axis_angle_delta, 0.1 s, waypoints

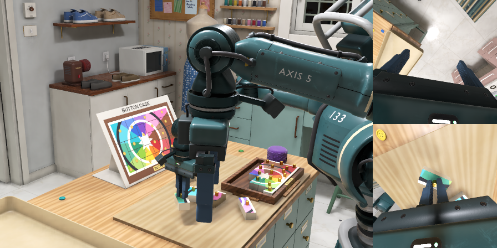R 503 -170 972, 1 0 -100, 86 -51 1, 10. L 372 452 1290, 0 0 -100, 0 100 0, 110. Base. Camera 328 1016 1569, 13 -95 -30, -99 -15 2

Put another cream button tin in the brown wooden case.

right position: -5.1 -5.3 0.8; rotation: 0.01 0.02 -1.00 27.8; gripper: 0.0
left position: 0.0 -0.1 0.0
base: 0.0 0.0 0.0
